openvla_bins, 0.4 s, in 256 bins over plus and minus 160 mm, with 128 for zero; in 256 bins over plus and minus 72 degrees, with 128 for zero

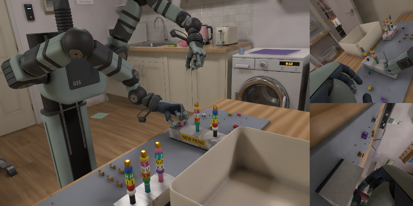R 100 79 836, 46 70 -55, 88 -26 40, 2, tips 15 27 90, 15 47 92, 5 37 57, -8 35 50. L 143 -131 945, -25 95 19, -39 -27 88, 12, tips 14 -22 91, 14 -57 91, 5 -37 62, -9 -34 56. Base. Camera 410, -8 -94 -32

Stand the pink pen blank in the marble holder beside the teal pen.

128 128 128 128 128 128 11 128 125 129 128 131 129 128 128 128 128 128 128 128 128 128 128 128 128 38 128 128 128 128 128 128 128 128 128 128 128 128 128 128 128
